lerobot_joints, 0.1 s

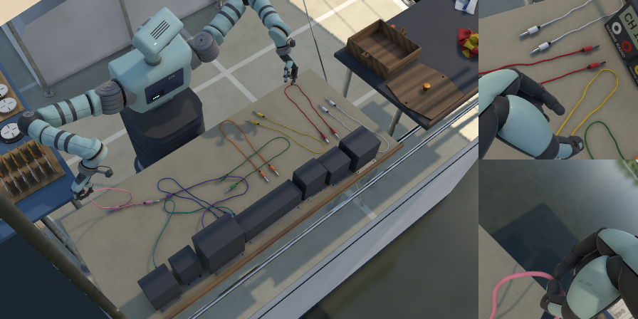R joints 118 117 -96 125 -159 135 -117, 383 -505 198, 4 -5 -100, 6 -100 5, 0, tips 15 31 91, 16 45 92, 6 38 53. L joints 102 130 -84 124 -91 65 -75, 438 417 221, 56 -66 -50, -18 -68 71, 18, tips 13 -18 104, 13 -61 105, 5 -36 62. Torso joints 170. Base. Camera 1360 -494 1628, -44 31 -84, 61 79 -3
{"right_j1.pos": 117.6, "right_j2.pos": 117.3, "right_j3.pos": -95.9, "right_j4.pos": 125.5, "right_j5.pos": -159.5, "right_j6.pos": 134.5, "right_j7.pos": -117.5, "right_grip.pos": 0, "right_thumb_x.pos": 14.7, "right_thumb_y.pos": 31.4, "right_thumb_z.pos": 90.7, "right_index_x.pos": 15.8, "right_index_y.pos": 44.5, "right_index_z.pos": 91.5, "right_middle_x.pos": 5.5, "right_middle_y.pos": 37.9, "right_middle_z.pos": 52.7, "left_j1.pos": 102.0, "left_j2.pos": 130.2, "left_j3.pos": -84.3, "left_j4.pos": 124.0, "left_j5.pos": -90.8, "left_j6.pos": 65.3, "left_j7.pos": -75.5, "left_grip.pos": 22, "left_thumb_x.pos": 12.8, "left_thumb_y.pos": -18.1, "left_thumb_z.pos": 104.3, "left_index_x.pos": 12.9, "left_index_y.pos": -60.9, "left_index_z.pos": 105.2, "left_middle_x.pos": 5.3, "left_middle_y.pos": -36.3, "left_middle_z.pos": 62.4, "t1.pos": 169.9, "forward.pos": 0.0, "left.pos": 0.0, "turn_left.pos": 0.0}

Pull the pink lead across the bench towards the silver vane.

{"right_j1.pos": 114.1, "right_j2.pos": 116.1, "right_j3.pos": -100.0, "right_j4.pos": 121.8, "right_j5.pos": -156.7, "right_j6.pos": 131.2, "right_j7.pos": -108.2, "right_grip.pos": 1, "right_thumb_x.pos": 15.5, "right_thumb_y.pos": 39.3, "right_thumb_z.pos": 86.6, "right_index_x.pos": 16.7, "right_index_y.pos": 37.9, "right_index_z.pos": 87.9, "right_middle_x.pos": 5.5, "right_middle_y.pos": 37.9, "right_middle_z.pos": 52.6, "left_j1.pos": 102.0, "left_j2.pos": 130.1, "left_j3.pos": -84.3, "left_j4.pos": 124.0, "left_j5.pos": -90.9, "left_j6.pos": 65.3, "left_j7.pos": -75.4, "left_grip.pos": 22, "left_thumb_x.pos": 12.8, "left_thumb_y.pos": -18.3, "left_thumb_z.pos": 104.3, "left_index_x.pos": 12.9, "left_index_y.pos": -60.7, "left_index_z.pos": 105.1, "left_middle_x.pos": 5.3, "left_middle_y.pos": -36.3, "left_middle_z.pos": 62.6, "t1.pos": 169.9, "forward.pos": 0.1, "left.pos": 0.1, "turn_left.pos": 0.0}
